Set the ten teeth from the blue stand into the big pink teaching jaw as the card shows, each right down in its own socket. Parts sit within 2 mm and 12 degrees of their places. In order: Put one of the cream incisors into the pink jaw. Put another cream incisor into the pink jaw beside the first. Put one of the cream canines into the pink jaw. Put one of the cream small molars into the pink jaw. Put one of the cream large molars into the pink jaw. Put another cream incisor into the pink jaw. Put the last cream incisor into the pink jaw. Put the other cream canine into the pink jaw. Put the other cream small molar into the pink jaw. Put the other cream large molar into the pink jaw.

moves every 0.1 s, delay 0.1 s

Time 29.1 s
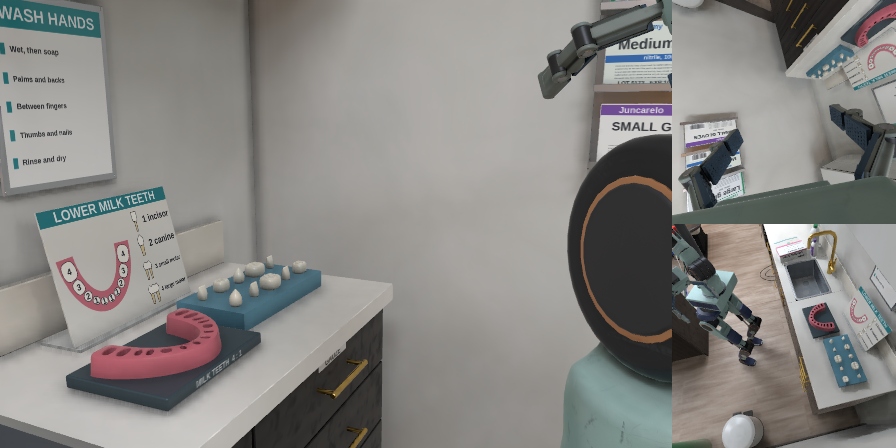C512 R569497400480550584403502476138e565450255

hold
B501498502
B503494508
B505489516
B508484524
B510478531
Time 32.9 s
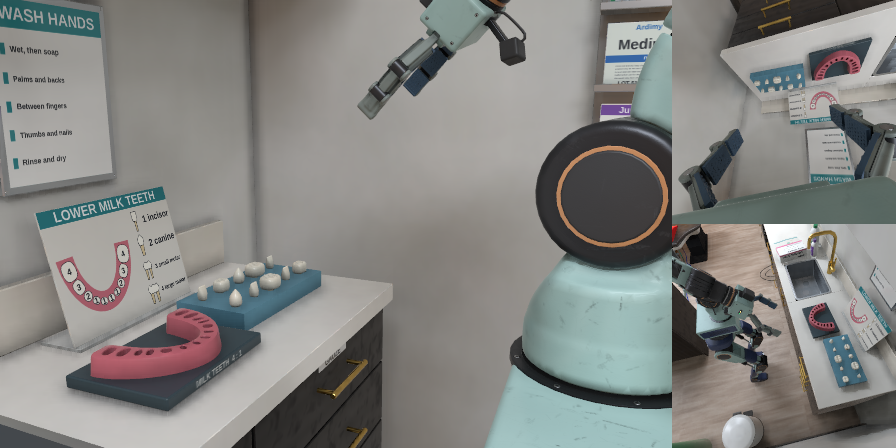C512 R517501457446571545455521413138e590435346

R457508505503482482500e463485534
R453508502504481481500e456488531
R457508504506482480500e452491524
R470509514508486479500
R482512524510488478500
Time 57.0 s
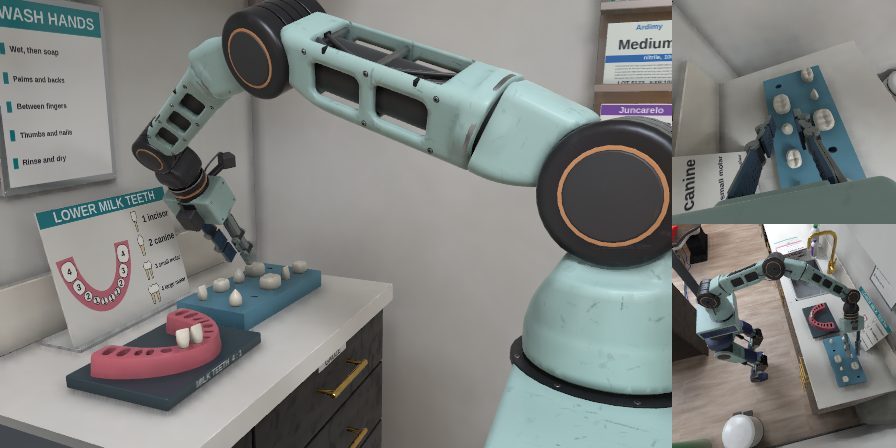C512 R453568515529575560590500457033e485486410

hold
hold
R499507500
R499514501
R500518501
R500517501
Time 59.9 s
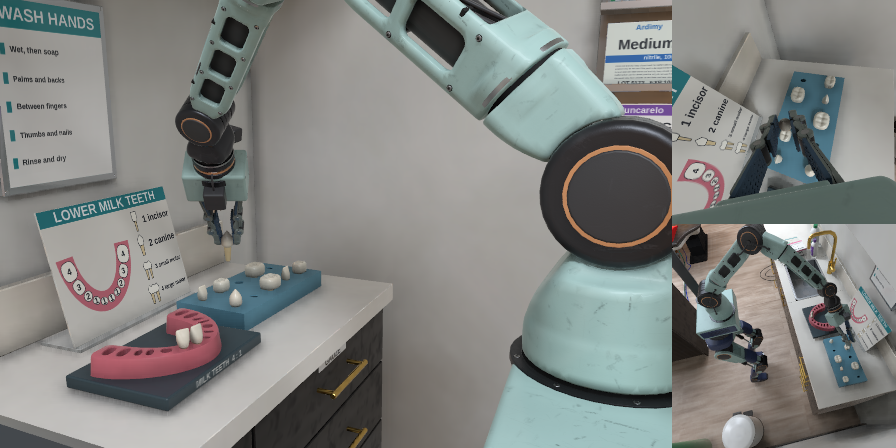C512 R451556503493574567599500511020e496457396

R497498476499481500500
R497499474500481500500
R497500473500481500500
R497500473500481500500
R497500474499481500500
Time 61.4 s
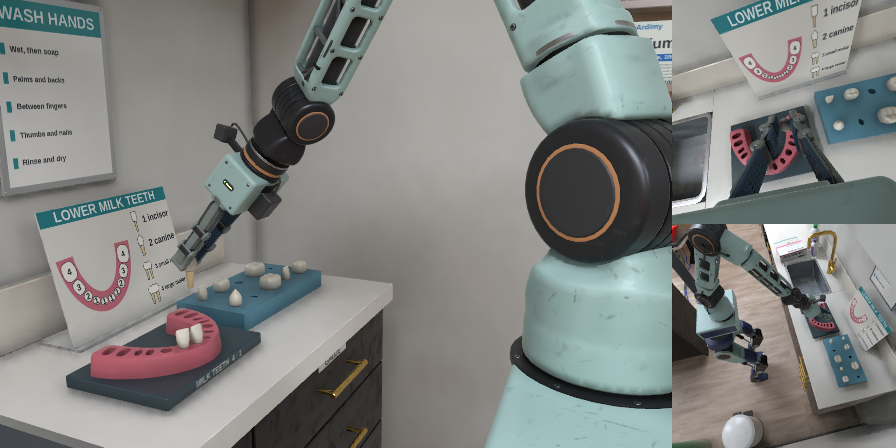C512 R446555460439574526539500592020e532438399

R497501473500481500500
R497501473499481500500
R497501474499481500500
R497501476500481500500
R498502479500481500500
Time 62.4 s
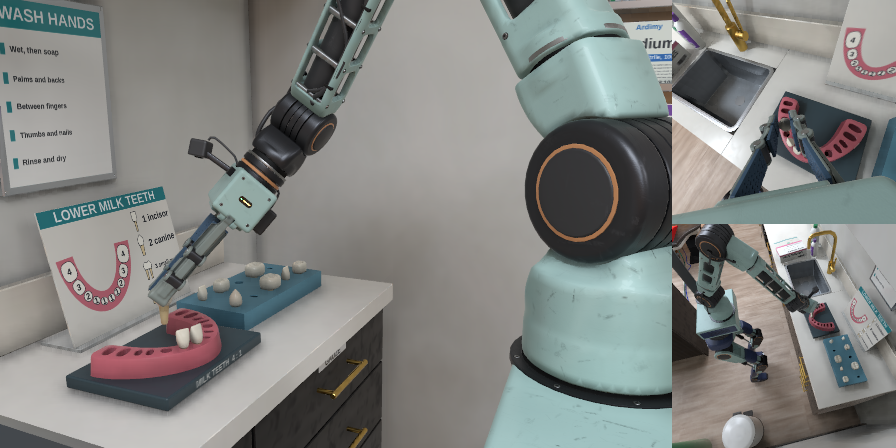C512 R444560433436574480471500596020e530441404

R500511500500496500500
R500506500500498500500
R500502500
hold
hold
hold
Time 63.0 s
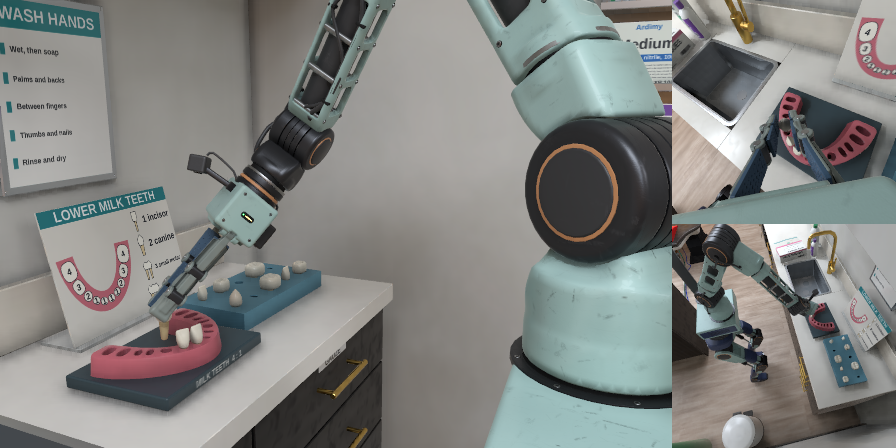C512 R444564432437575477466500594020e528444408

hold
R500501500
R501503499
R501505498
R501505498
R501505499
R501505499
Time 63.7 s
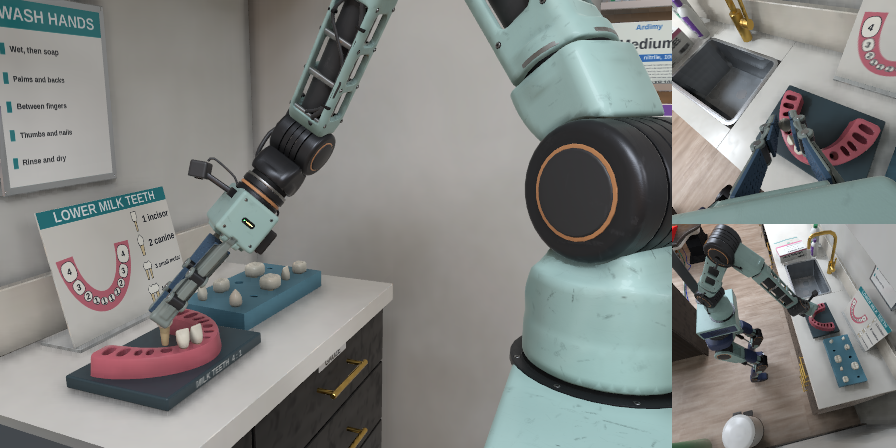C512 R445566432437574477466500594020e527445409

R501505499
R501505499
R500505500
R500505500
R500505500
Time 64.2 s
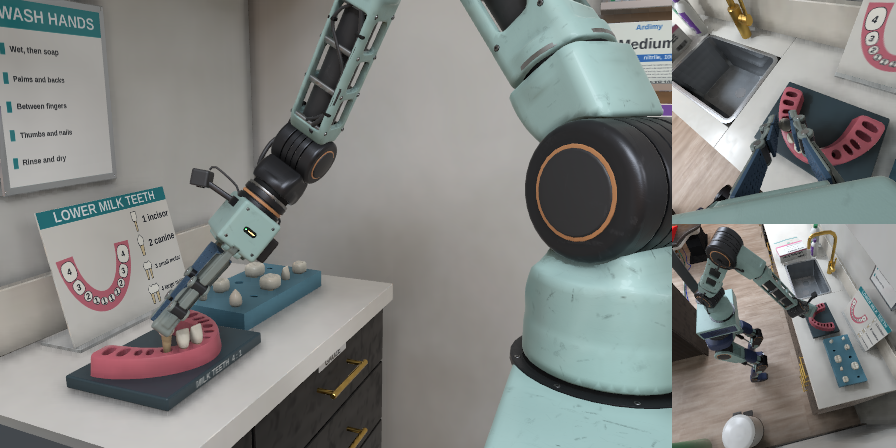C512 R445569432437574477466500594020e527446411

R500505500
R500505500e502504506
R500505500
R500505501
R500505500
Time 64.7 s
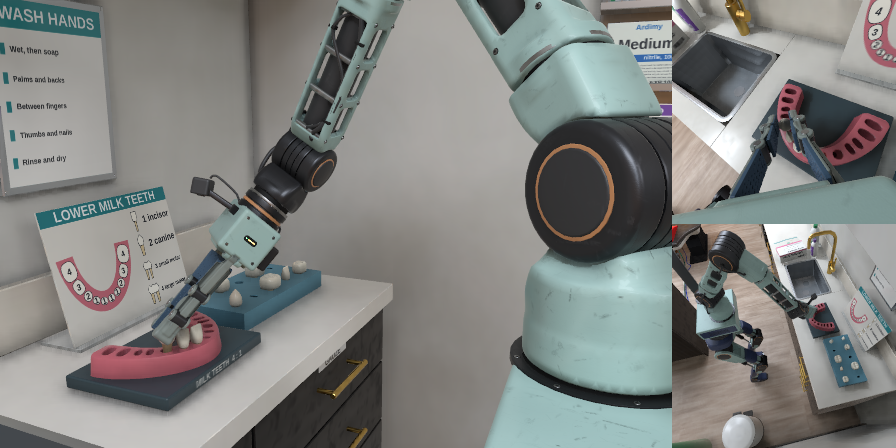C512 R445572432437574477466500594020e527448413

R500505500
R500505500
R500504500
hold
hold
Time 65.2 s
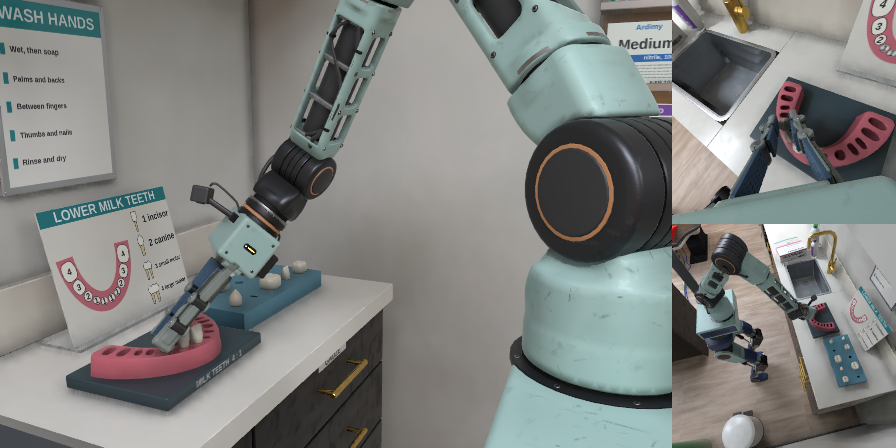C512 R445575431437574477466500594020e527450415

hold
R500500500500500500510
R500500500500500500509
hold
R500498500
R500492500
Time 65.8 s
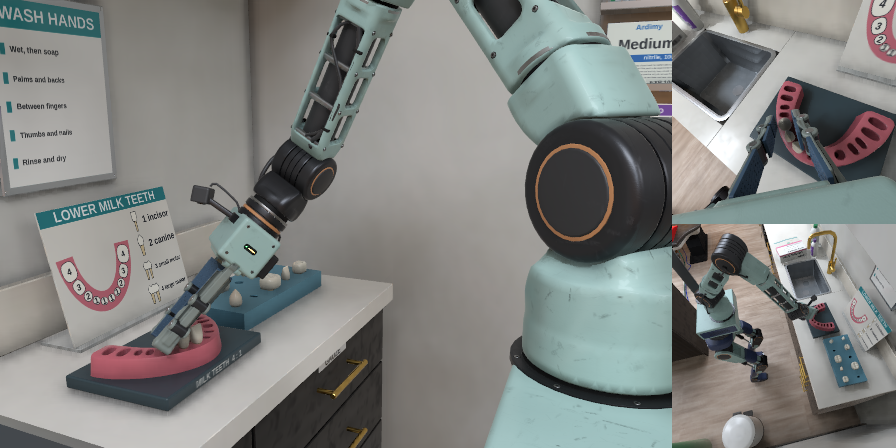C512 R445574432437574477466500594029e527450415

R500485500
R501478503500504500500
R503474507500509500508
R505478513500513500500
R506487518500515499500
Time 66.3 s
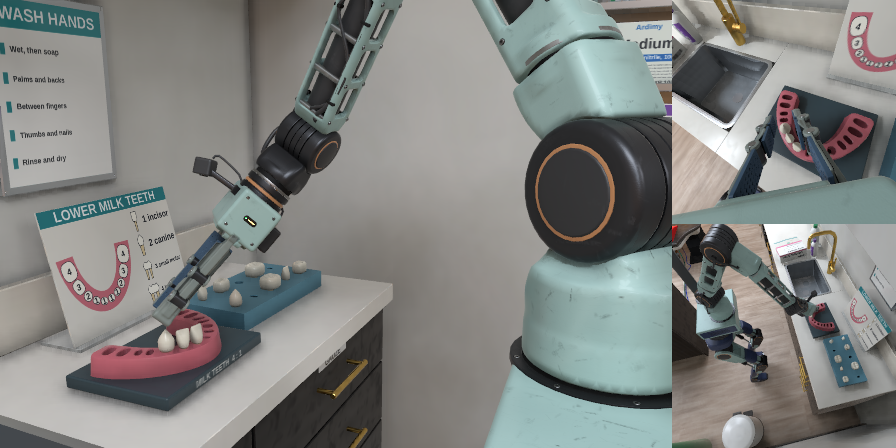C512 R446564434435574483475500597035e529444408

R507494522500517499500
R507496523500518500500
R509497525500519500500
R510499528500519500500
R510500529500518500500
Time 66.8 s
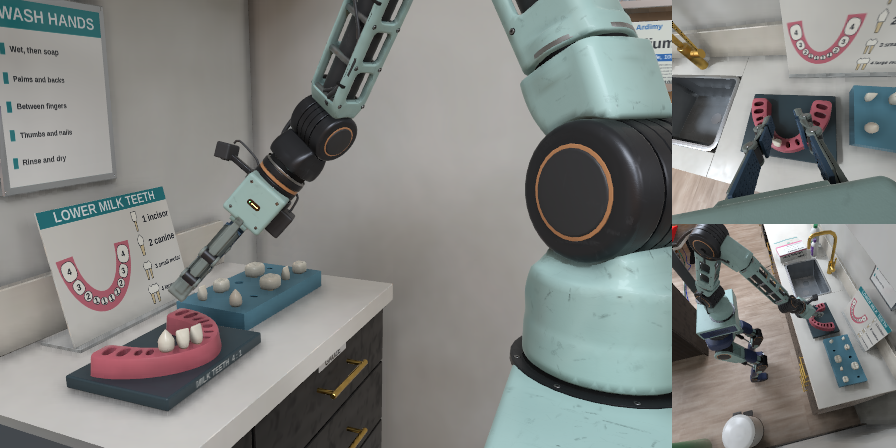C512 R450561447434575506508500600037e533439403

R510501530500518500500
R511500531500519500500
R511500530500519500500
R511500530501519499500
R511500530501519499500
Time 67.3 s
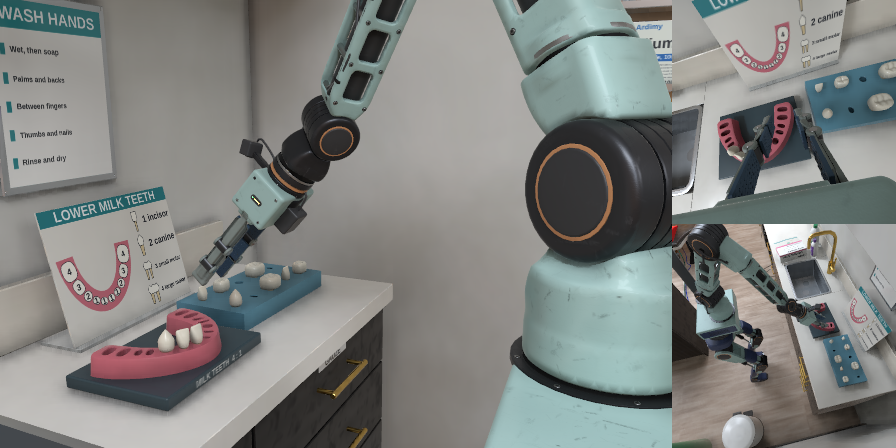C512 R455561463439574528542501591037e534439403

R510500530500519500500
R511500530500519500500
R511500530500519500500
R510500530501519500500
R510500531501519500500
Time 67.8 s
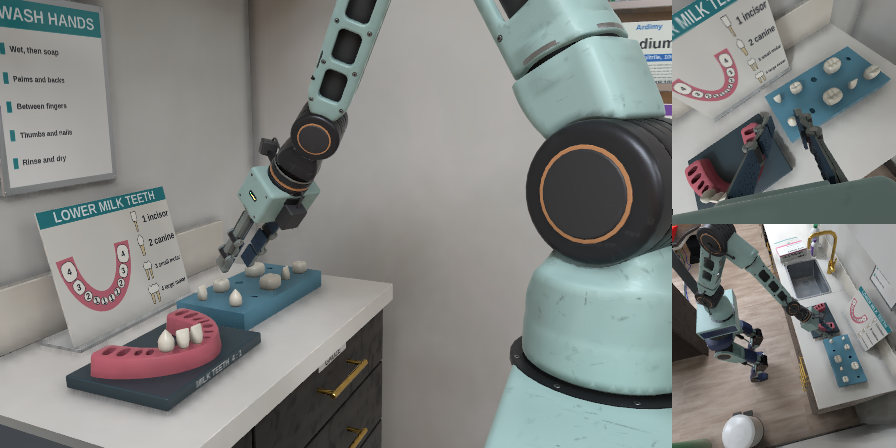C512 R460561478452575546569501572037e526440401

R511500531500519499500
R512500531500519499500
R511500530500519500500
R510500530501519500500
R511500530501519500500
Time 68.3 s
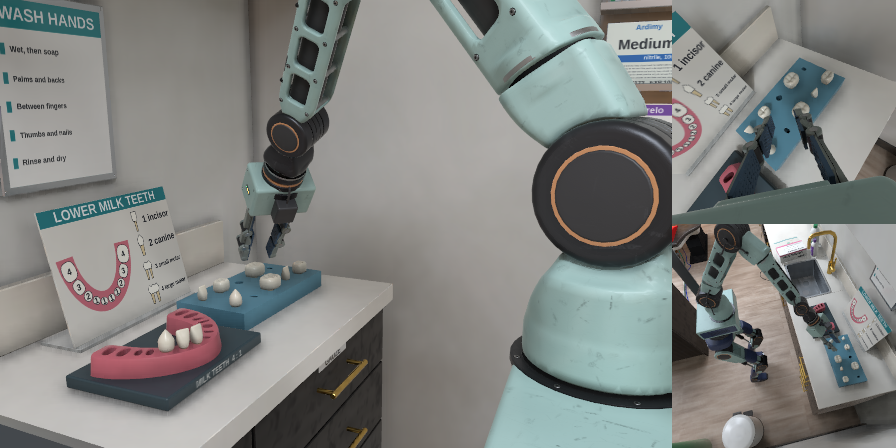C512 R467561497473575561592501540037e513445398

R511500529501519500500
R511501530500519499500
R511501529500519499500
R511501529501519500500
R511501528501519500500
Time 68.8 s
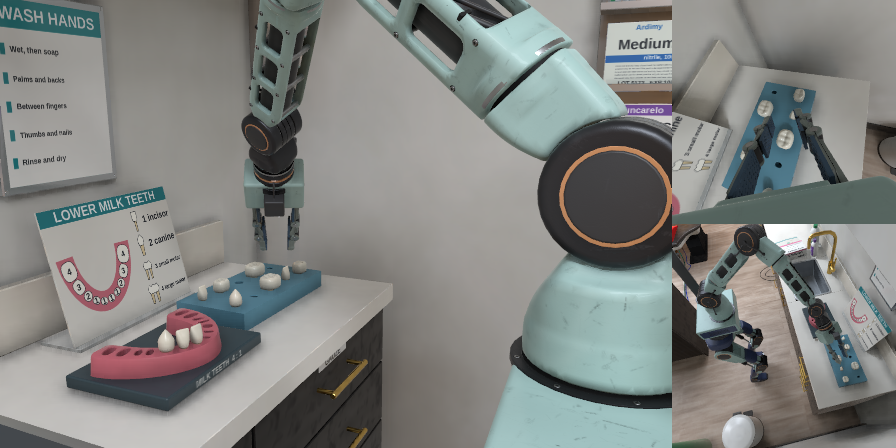C512 R473561513497575566600500505037e500456399

R511502528500519499500
R510503525500518499500
R508504522501518500500
R508505520501516500500
R507507518500513500500
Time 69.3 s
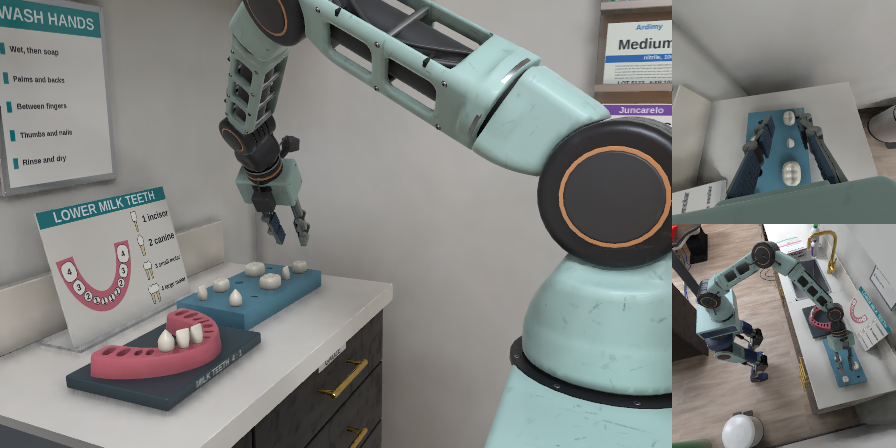C512 R477562527520574564595500470037e491472406

R506510514500509500500
R504512510501506500500
R502509506501503500500
R501504502500502500500
R501501500
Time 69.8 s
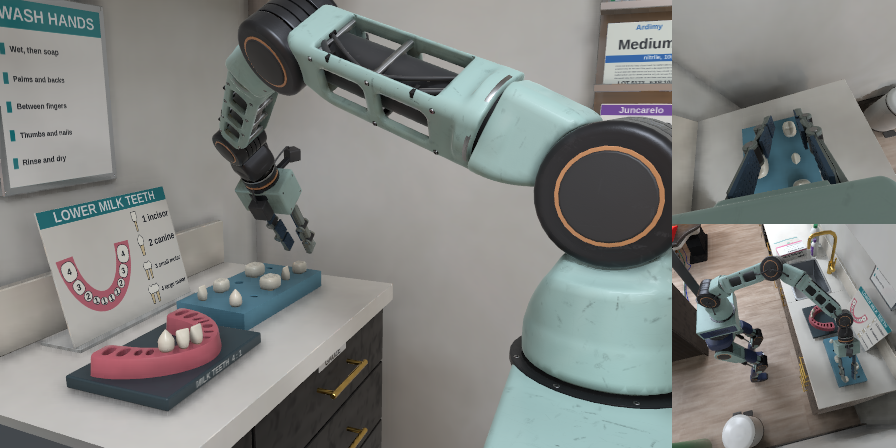C512 R480567533529574560591500458037e489484414

hold
hold
hold
hold
R500508500
R501515499
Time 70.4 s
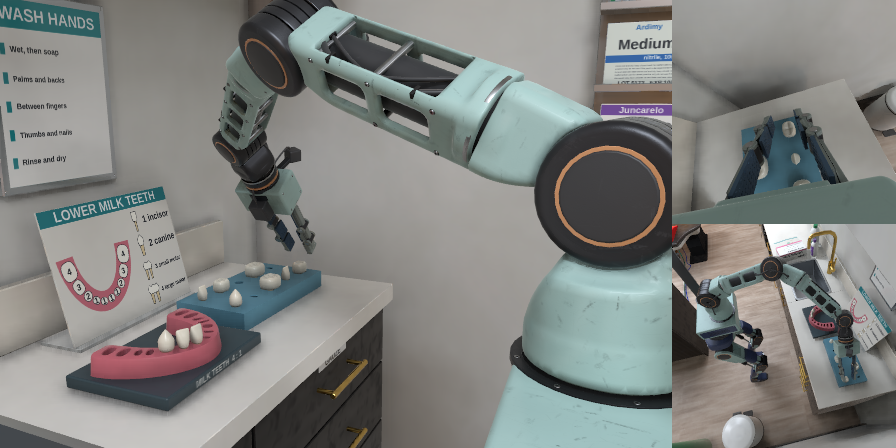C512 R480567533529574560590500457037e489484414

R501519499
R500518499
R500513500
R500507500500500500480
R500503500
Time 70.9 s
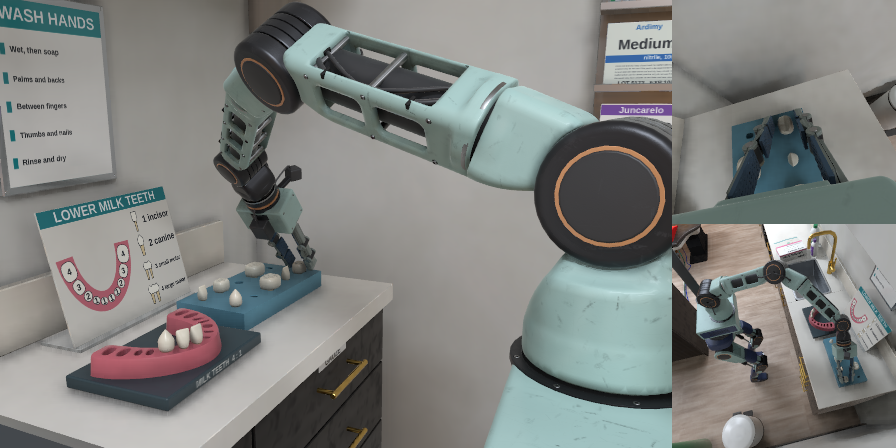C512 R480576532529574560590500457037e488489415

R500501500
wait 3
R500500500500500500492
hold
hold
R500493500
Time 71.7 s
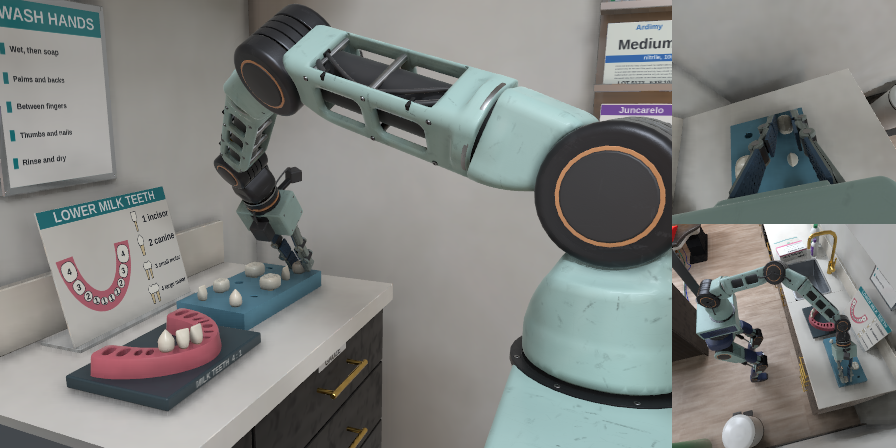C512 R480576532529574560590500457024e488489415

R500485500
R500477500500498500500
R499474499500495500500
R495471492500491500500
R493471484500487500500
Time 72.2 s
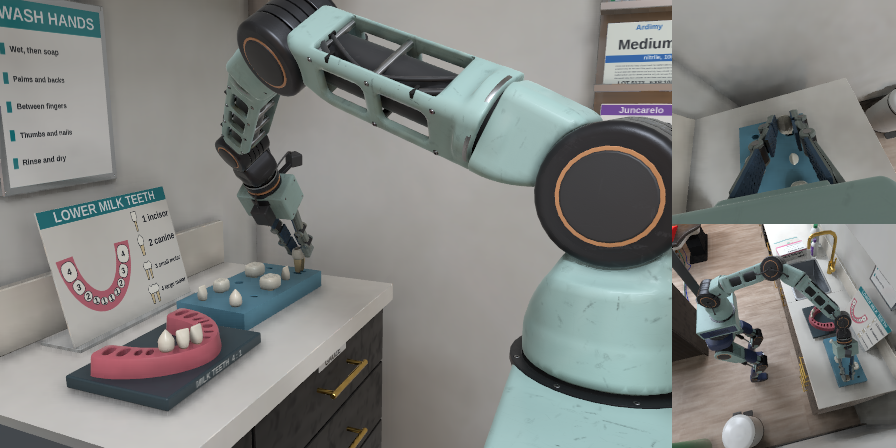C512 R480569532527574561591500459024e489483413

R491479480500484500500
R491489480500483500500
R489494477500483500500
R487496473500482500500
R486497469500482500500
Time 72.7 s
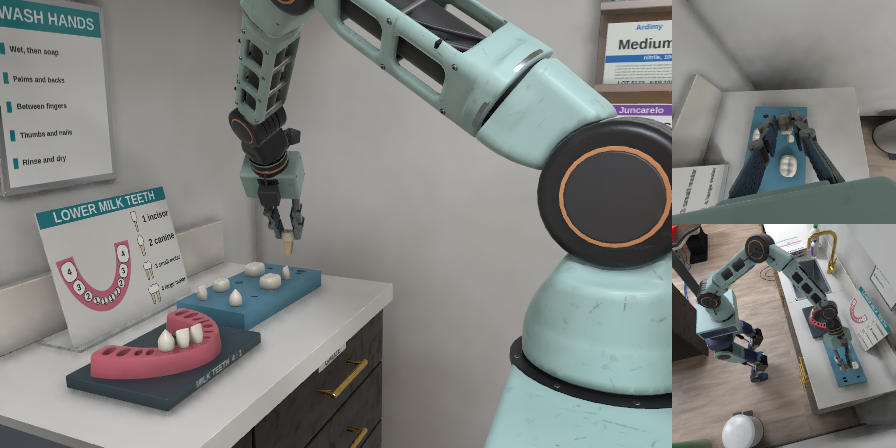C512 R475558522507574567599500489024e495463402

R485499467500481500500
R485499466499482500500
R485499465499482500500
R486499466500481500500
R485500465500481500500
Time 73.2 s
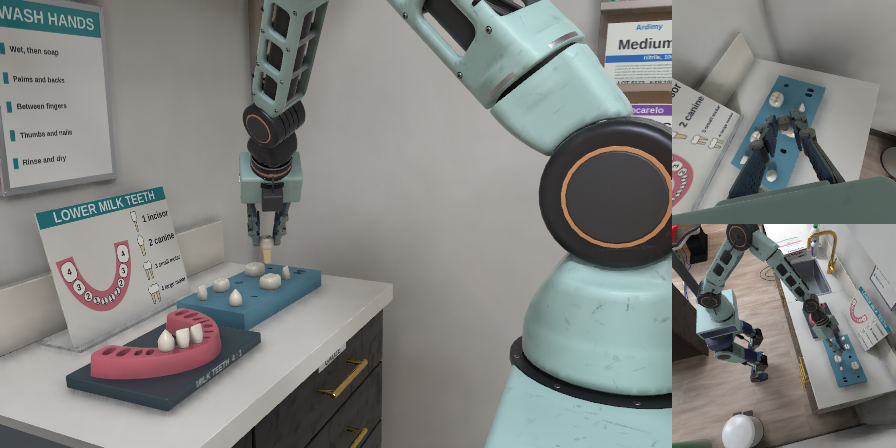C512 R468557503484574565597500524024e504450395

R484500465499482500500
R485499465499481500500
R485499465499481500500
R485499465499481501500
R485499465500481501500e524491505
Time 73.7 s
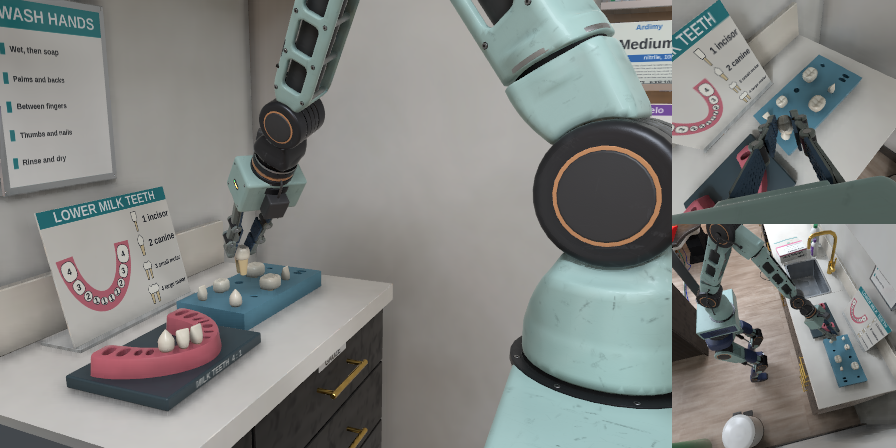C512 R460557484463574555583499557024e517441394

R485499465500481500500
R485501464499482500500
R485500466499482500500
R486501466499481500500
R486501465500481500500
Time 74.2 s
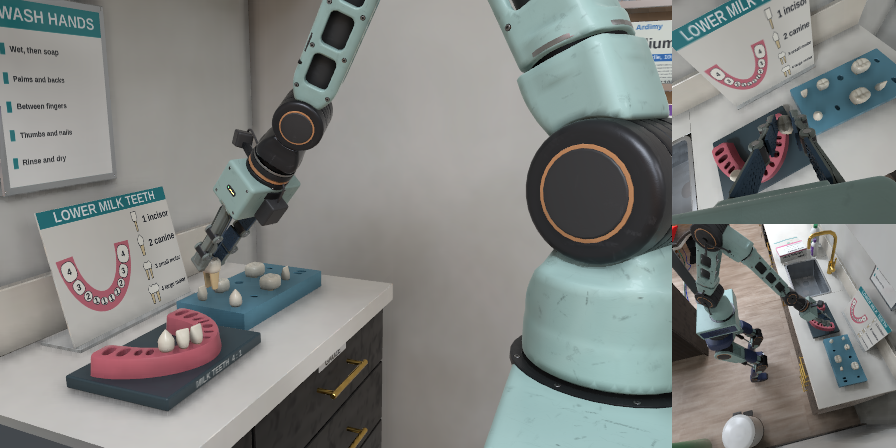C512 R451557464446574539558500582024e529437396

R486501465500481501500
R485500464499481501500e513502511
R486501465499481500500e510503510
R486502466499482500500e506504510
R487503470499482500500
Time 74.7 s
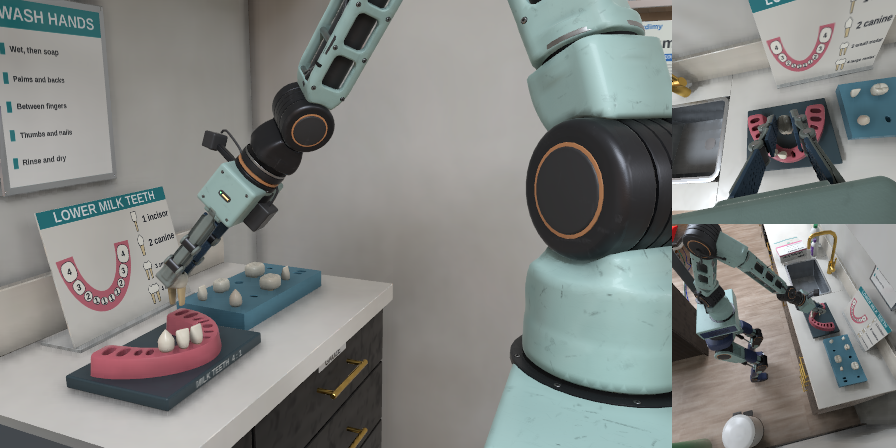C512 R444557444435574517525500597024e537438402

R489505475500482500500
R491509478500485500500
R493513482500490500500
R496515490500493501500
R499515497500496501500
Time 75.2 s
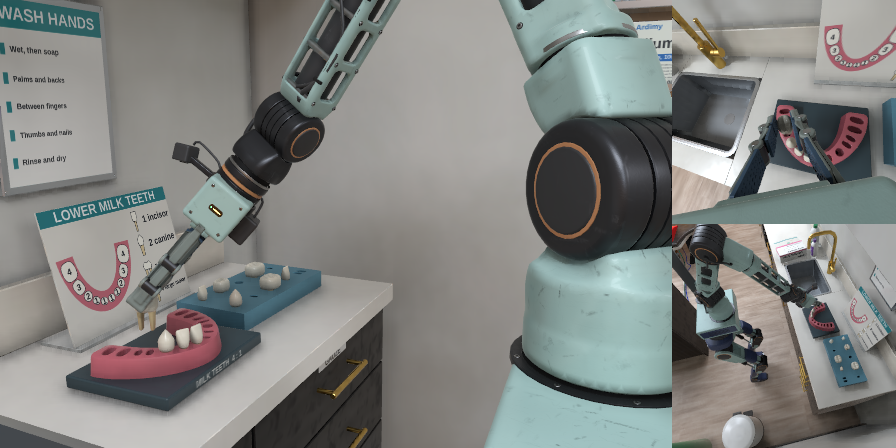C512 R438561431433575498497500600024e535441407

R500511500500498500500
R500506500500498500500
hold
hold
hold
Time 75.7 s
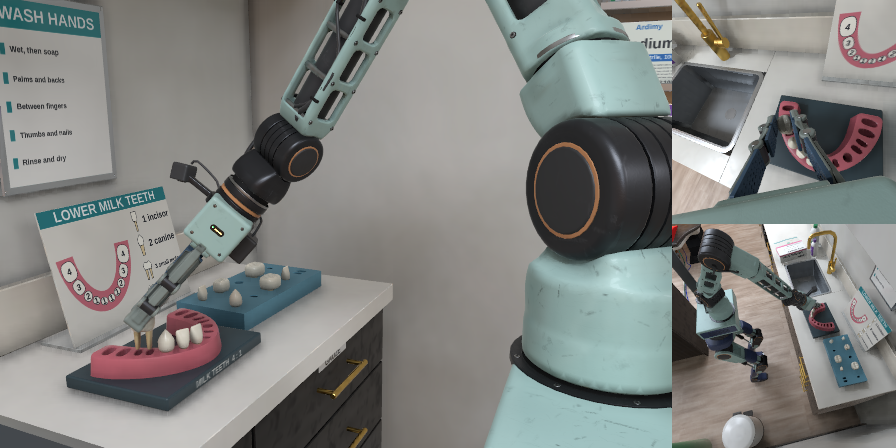C512 R438566430433574494491500600024e534444412

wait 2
R500501500
R500503501
R500505501
R500505500
R500505500
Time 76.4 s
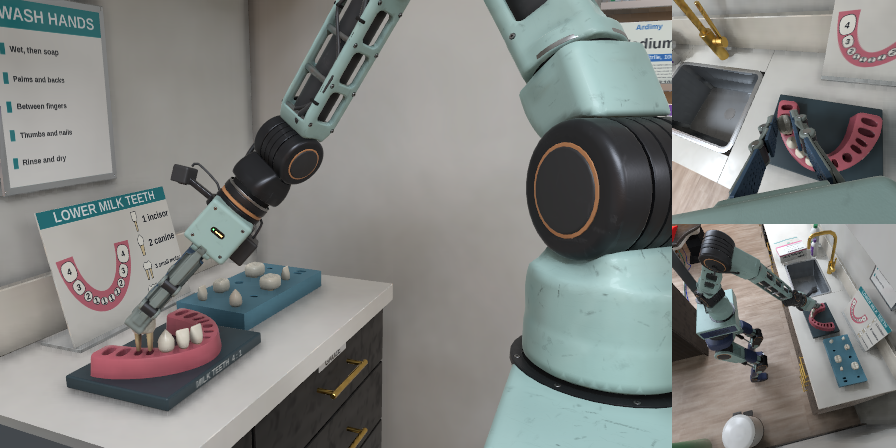C512 R438567430433574494491500600024e534445413

R500505500
R500505500
R500505500
R500506500
R500506500
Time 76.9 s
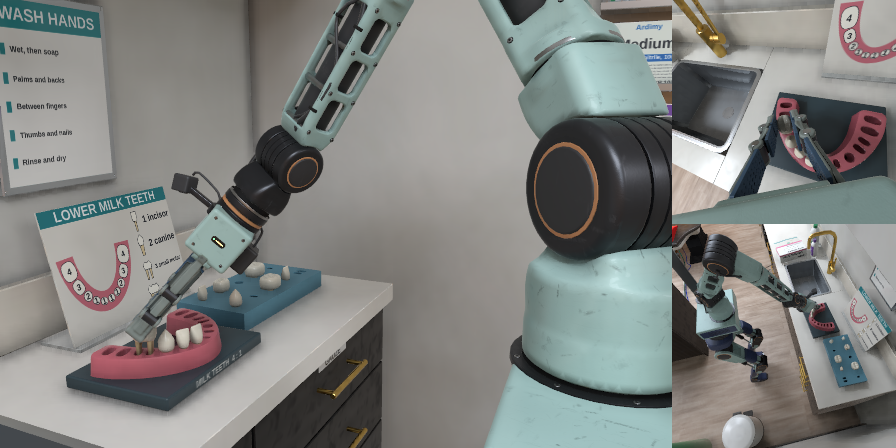C512 R438570430433574494491500600024e534447415

R500505500e502504505
R500505500e502504505
R500505500e500503504
R501505500e499503504
R501504500e500502503
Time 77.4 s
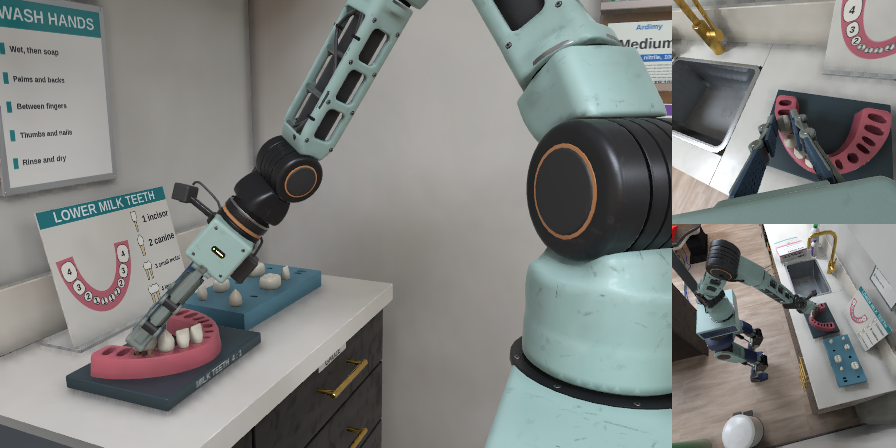C512 R438573430433574494491500600024e534450418

hold
hold
hold
R501500501500500499510
R501499501500500499509
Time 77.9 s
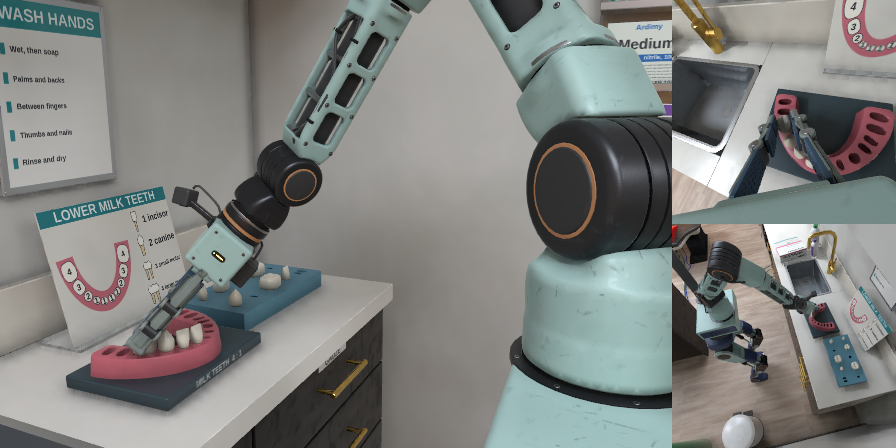C512 R438574430433574494491500600024e534450419

hold
R500498499
R500493499
R500485500500501500500
R501478504500504500500
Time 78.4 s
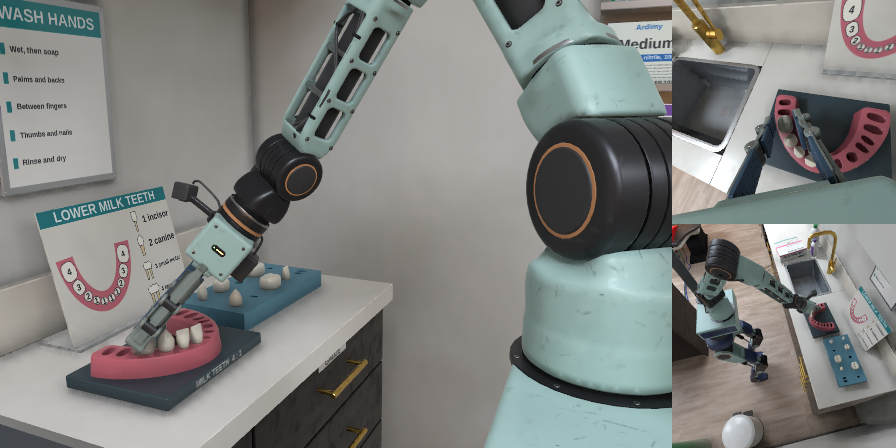C512 R438572430433574494492500600033e534449417

R501475508500508500513
R502481514500512500500
R504489519500515500500
R505494524500517500500
R506497526500518500500
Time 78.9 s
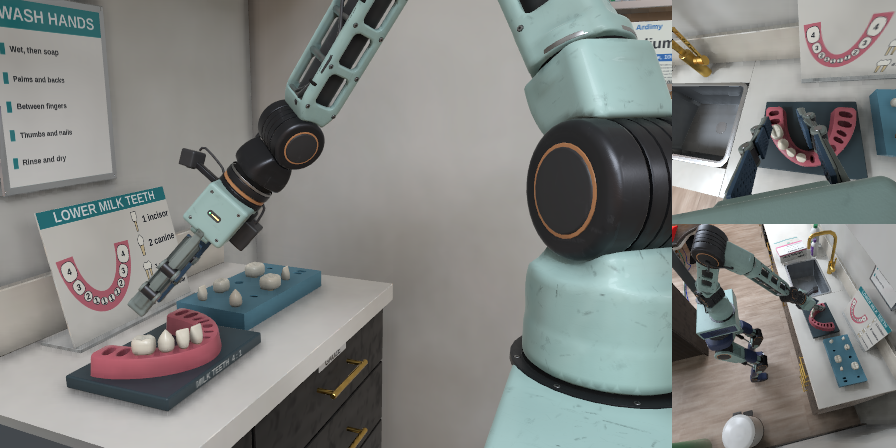C512 R439562437434574508513500599046e536442408

R506499529500519500500
R507500532500519500500
R507499534500519500500
R507499534501520499500
R507500533501520499500
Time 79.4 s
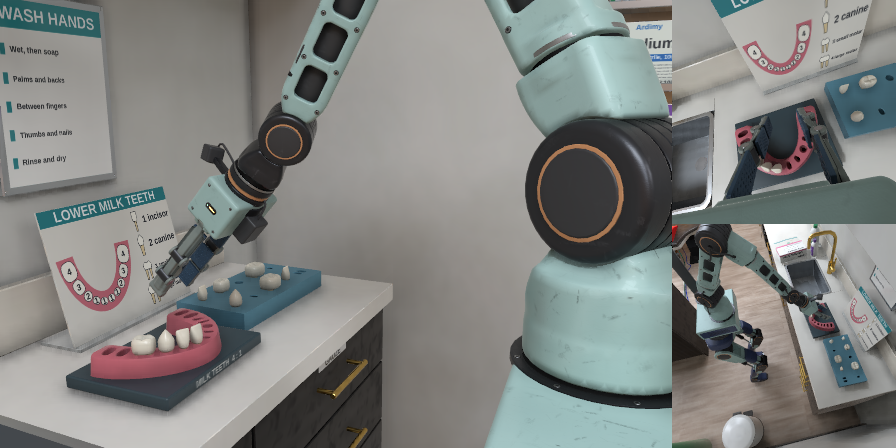C512 R443561454440574531547501588046e528440401

R507500533500520500500
R508500535500520500500
R508500534500519499500
R507501533500519499500
R508501534501520500500
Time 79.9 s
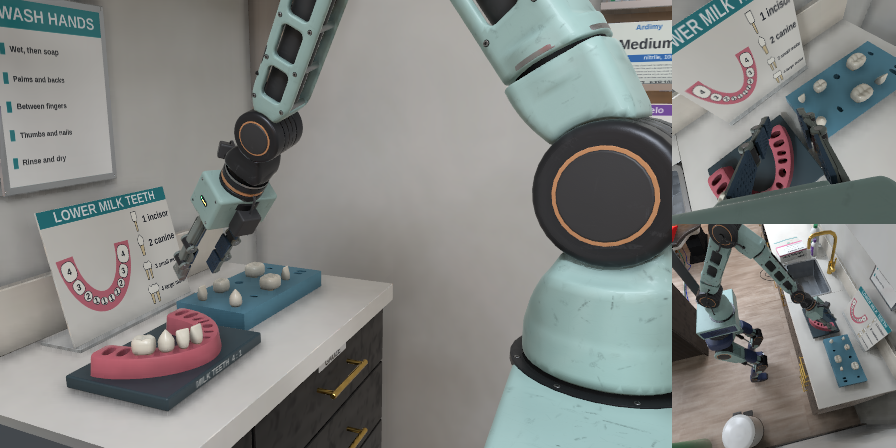C512 R447561473456575550575501566046e515442394

R508502533501519500500
R507501533500519499500
R508501533500520499500
R507501533501520500500
R507501533501519500500
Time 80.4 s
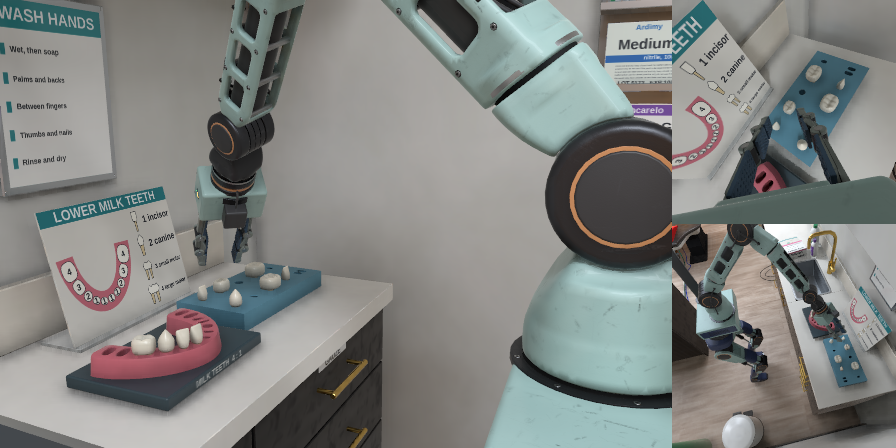C512 R451561491477575562594501534046e499451389

R508501533500519499500
R509501533500519499500
R508502533501519500500
R508502532501519500500
R508502531500519500500
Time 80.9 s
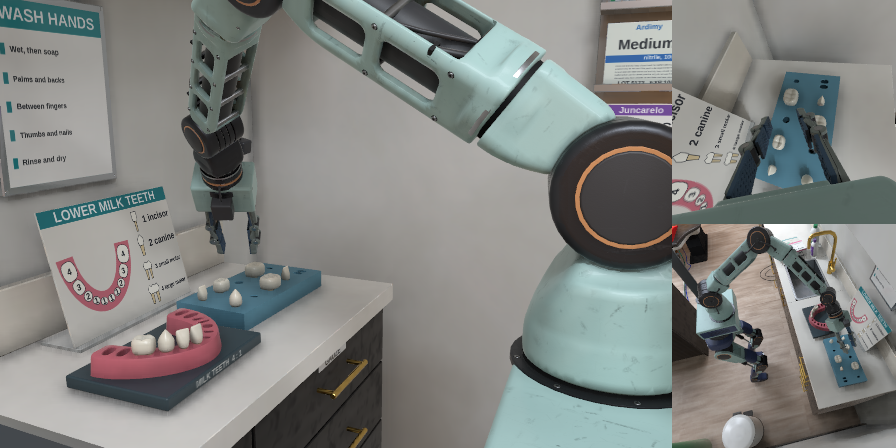C512 R454561510501575567600500499046e486467391

R507502528500519500500
R507503526501519499500
R505505522501516500500
R505507520500513500500
R505510516500510500500
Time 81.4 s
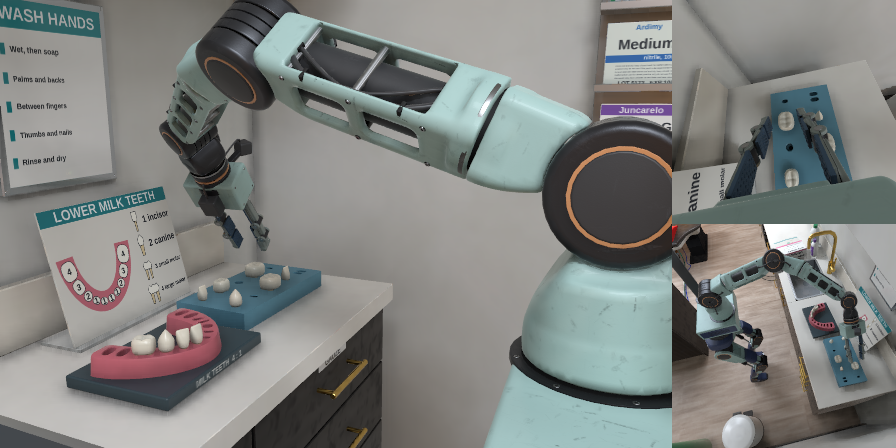C512 R457563523523574563594500465046e480487403

R503513512501506500500
R501509506501503500500
R500504502
R499501501
hold
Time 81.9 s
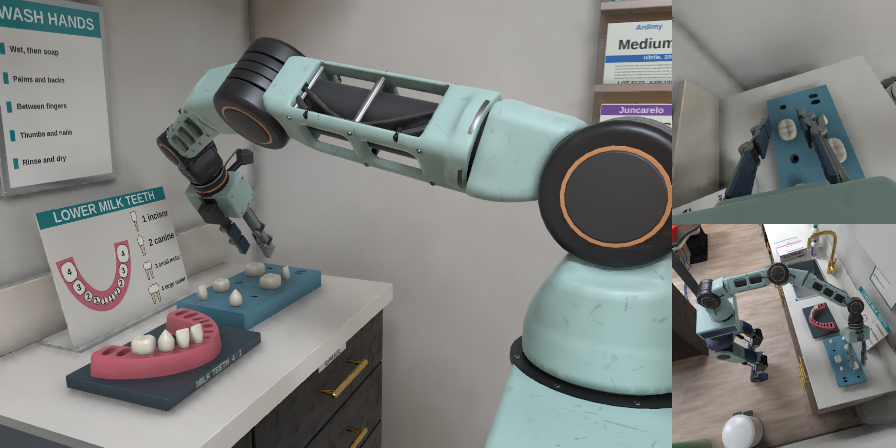C512 R458567527529574561590500457046e482498411

hold
hold
hold
R500507500
R499515500
R499518500
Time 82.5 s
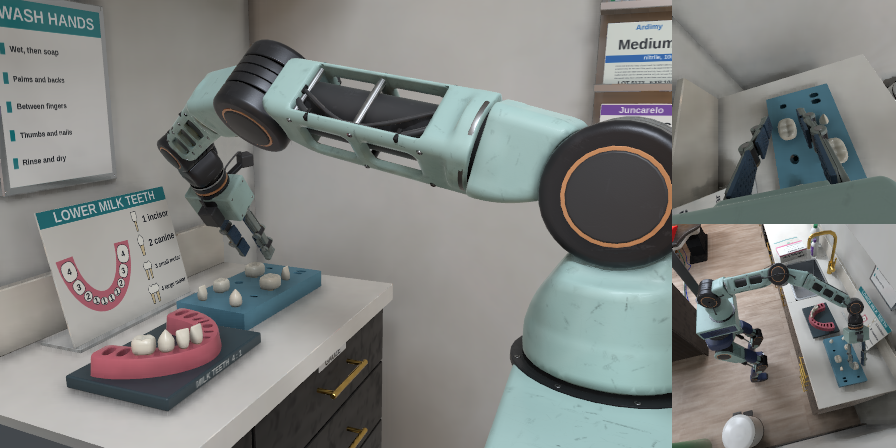C512 R458570528529574561591500458046e482499411

R500517500
R501512500
R500506500500501500480
R500502500
R500502500
